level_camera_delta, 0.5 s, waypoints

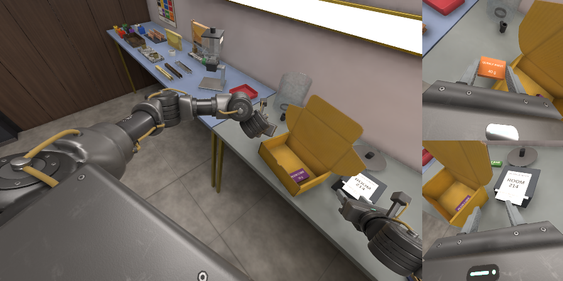R 443 537 227, 29 57 77, 94 0 -35, 54. L 229 530 536, 43 66 62, 82 0 -57, 57. Base. Camera 663, 0 76 65, 100 0 0

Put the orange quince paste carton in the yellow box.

R500500500 L614505401497562505498 B500500500
